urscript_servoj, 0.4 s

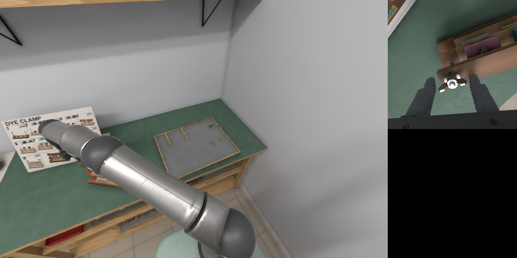R joints -43 64 -9 46 8 71 84, 586 454 916, 0 0 -100, -73 -68 0, 47. Torso joints 537. Base. Camera 7 118 1550, 64 -28 -72, -39 -92 0
servoj([-0.7516, 1.1122, -0.1505, 0.7992, 0.1396, 1.2367, 1.4603])
rq_move(147)
set_torso([0.537])
set_base([0.000, 0.000, 0.0000])

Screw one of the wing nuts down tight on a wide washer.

servoj([-0.6894, 1.1055, 0.0130, 0.8058, -0.0142, 1.2265, 0.5982])
